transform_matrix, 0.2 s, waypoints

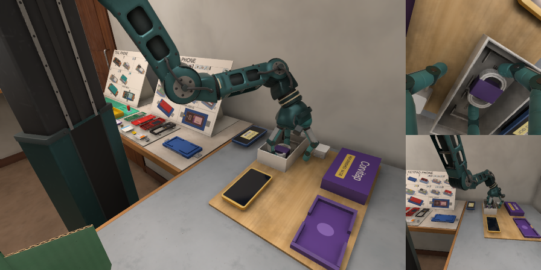R 475 200 887, 0 0 -100, -90 43 0, 83, tips 0 -52 153, 42 24 152, -42 24 152. Base. Camera 419 -413 1276, -30 82 -48, 95 30 -7
matrix: -0.428 -0.904 0.005 0.475 -0.904 0.428 0.000 0.200 -0.002 -0.004 -1.000 0.887; gripper: 0.083; thumb: 0.000 -0.052 0.153; index: 0.042 0.024 0.152; middle: -0.042 0.024 0.152
base: 0.000 0.000 0.000

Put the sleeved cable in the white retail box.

matrix: -0.426 -0.904 -0.032 0.477 -0.900 0.427 -0.084 0.200 0.089 -0.007 -0.996 0.890; gripper: 0.081; thumb: 0.000 -0.051 0.153; index: 0.040 0.023 0.152; middle: -0.040 0.024 0.152
